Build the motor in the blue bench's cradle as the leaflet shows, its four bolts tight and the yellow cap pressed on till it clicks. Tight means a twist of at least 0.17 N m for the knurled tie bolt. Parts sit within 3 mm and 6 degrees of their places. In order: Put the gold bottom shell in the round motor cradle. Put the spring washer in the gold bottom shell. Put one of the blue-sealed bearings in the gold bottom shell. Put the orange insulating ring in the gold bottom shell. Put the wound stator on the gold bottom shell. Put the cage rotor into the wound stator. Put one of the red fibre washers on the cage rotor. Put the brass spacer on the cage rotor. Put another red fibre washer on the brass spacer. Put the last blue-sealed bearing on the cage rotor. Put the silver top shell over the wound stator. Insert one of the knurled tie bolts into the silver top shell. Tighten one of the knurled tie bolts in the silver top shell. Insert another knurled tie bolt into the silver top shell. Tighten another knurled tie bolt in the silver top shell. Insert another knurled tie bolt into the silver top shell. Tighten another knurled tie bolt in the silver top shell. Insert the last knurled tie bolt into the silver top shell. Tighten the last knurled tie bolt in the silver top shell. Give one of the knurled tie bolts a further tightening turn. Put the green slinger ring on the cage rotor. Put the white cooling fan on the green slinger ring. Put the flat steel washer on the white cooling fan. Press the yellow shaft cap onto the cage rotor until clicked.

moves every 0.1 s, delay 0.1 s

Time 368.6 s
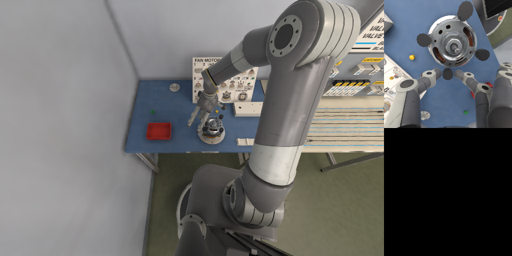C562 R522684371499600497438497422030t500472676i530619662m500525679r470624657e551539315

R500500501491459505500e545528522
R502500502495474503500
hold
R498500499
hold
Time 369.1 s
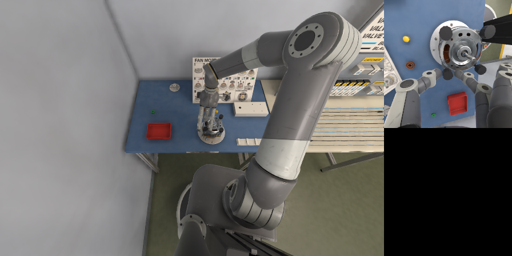C562 R522683371497599483484483403030t500472676i530619662m500525679r470624657e566548323

Rt500504500m500495499
hold
R500500500500501500500t500504500
R500500500t500501500
R500500500500501500500t500503499i500503497m500494498r500496503
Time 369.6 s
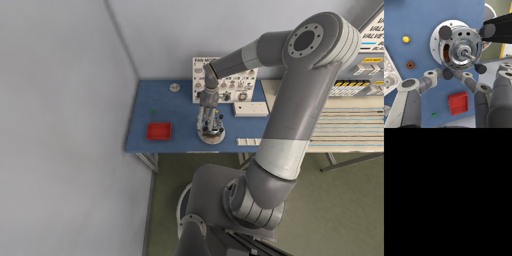C562 R522684371497599483483483403023t500475676i530619662m500521678r470624657e566549323

Rt500503499i500499501m500493498r500493506
R500500499500501500500t500504499i500496503m500493498r500493506
Ri500496503r500492506
R500500500501506499500i500496503r500492506
R500500499504522498500t500504499i500495503r500492506e485487490
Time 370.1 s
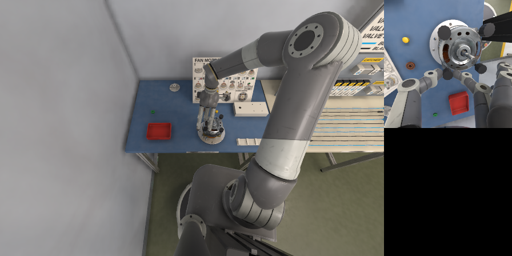C562 R522684371496599483481483403021t500476676i530614666m500520677r470617664e566548323

R500500498507536497500t500504499r500492505e470478482
R499500498510536494500i500496502
R498500499511528491500i500494503
R498500499511524490500i500493504r500496502
R498500499510524490500i500493504r500495503
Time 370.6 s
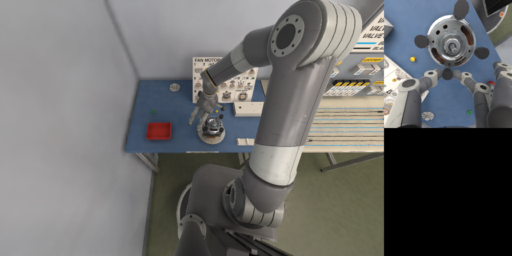C562 R522684371502600501431502428020t500476676i530606670m500520677r470606671e551539315

R498500500506534492500
R499500501502548496500
R500500502501555499500
R501500502500556499500
R501500502499556499500
